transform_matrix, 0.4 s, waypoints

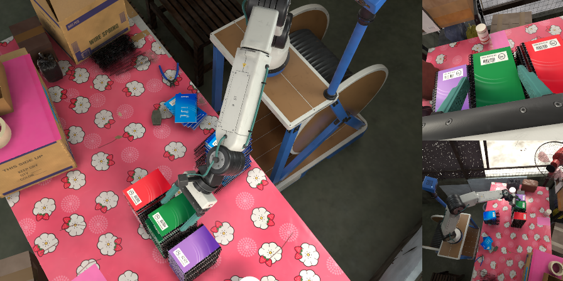R 891 363 302, 75 1 -66, 1 -100 0, 86. Camera 1046 732 1546, -27 -36 -89, -82 57 2
matrix: 0.657 0.012 0.754 0.891 0.006 -1.000 0.011 0.363 0.754 -0.003 -0.657 0.302; gripper: 0.086

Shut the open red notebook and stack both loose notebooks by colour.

matrix: 0.656 0.020 0.754 0.903 0.012 -1.000 0.017 0.352 0.754 -0.002 -0.656 0.280; gripper: 0.076
